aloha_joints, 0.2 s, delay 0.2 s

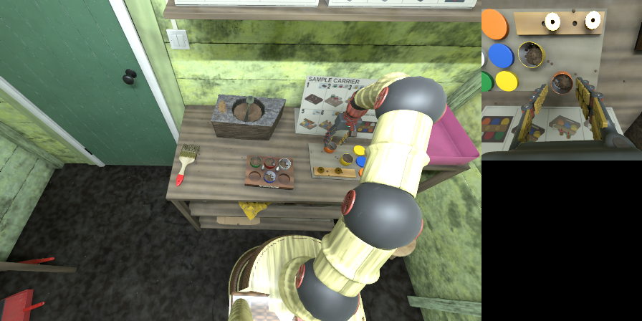R joints 22 34 29 71 0 45 -22, 655 -255 880, 0 0 -100, 1 100 0, 64. Torso joints 244. Base. Head 2 60. Camera 46 190 1719, 50 2 -86, 3 -100 0
[0.392, 0.600, 0.512, 1.234, 0.008, 0.789, -0.390, 0.48, 0.244, 0.000, 0.000, 0.000, 0.031, 1.040]

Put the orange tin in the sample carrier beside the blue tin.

[0.390, 0.639, 0.527, 1.219, 0.008, 0.748, -0.389, 0.48, 0.244, 0.000, 0.000, 0.000, 0.030, 1.040]
